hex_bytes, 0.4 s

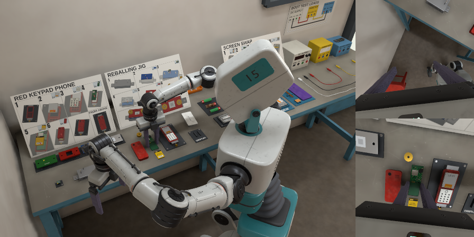R -120 1150 1167, 0 100 0, 89 0 46, 37. L -234 993 735, 0 100 0, 46 0 89, 128. Base. Camera 1166, 0 65 76, 100 -1 0

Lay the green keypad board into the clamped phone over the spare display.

800955623800800800BED800800800800800800000800800800
